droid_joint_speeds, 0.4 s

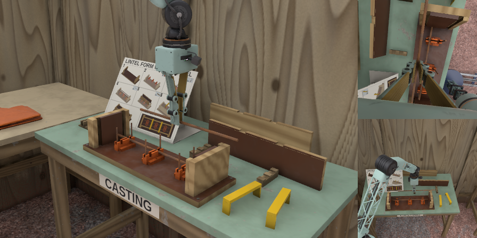R joints 39 35 104 0 40 -129, 623 -475 1024, 2 -1 -100, -100 0 -2, 9. Torso joints 153. Base. Camera -268 -1282 1462, 70 63 -35, 67 -74 2

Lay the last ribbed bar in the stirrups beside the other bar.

[-0.02, -0.21, 0.53, 0.00, -0.32, 0.02, 1.00, 0.000, 0.000, 0.000, 0.000]
